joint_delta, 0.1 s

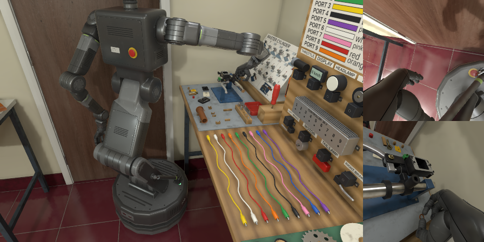R joints 71 58 -94 58 133 -59 -98, 502 -414 893, 12 -3 -99, 23 97 0, 2, tips 18 34 106, 19 58 108, 6 44 65, -10 42 58, -22 41 52. L joints -44 6 1 76 3 -39 89, -70 257 531, -11 -55 -83, 5 -84 54, 96, tips 15 12 123, 21 -106 124, 4 -106 125, -13 -107 122, -28 -104 102. Torso joints 383. Base. Camera -917 -742 1484, 74 40 -54, 47 -88 0

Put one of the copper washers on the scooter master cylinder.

R542525503540477475545498t501504498i501496498m500500501r500499500l500500500 L502500500496499502500500i500500500m500500500 T502 B500500500
